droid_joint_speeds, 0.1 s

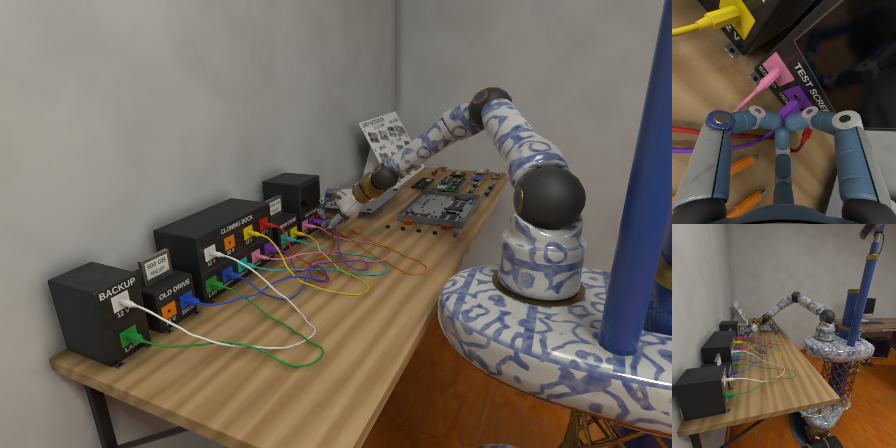R joints 67 65 48 91 2 1 8, 666 -276 41, 78 5 -62, 28 -92 29, 6, tips 0 -12 134, 9 5 132, -10 4 134. Torso joints 495. Base. Camera 41 841 494, 43 -83 -34, -89 -45 -4

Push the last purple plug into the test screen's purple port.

[0.08, -0.02, 0.03, 0.09, -0.02, -0.03, -0.01, 0.98, 0.000, 0.000, 0.000, 0.000, 0.000, 0.000, 0.000, 0.000, 0.000, 0.000, 0.000, 0.000, 0.00]
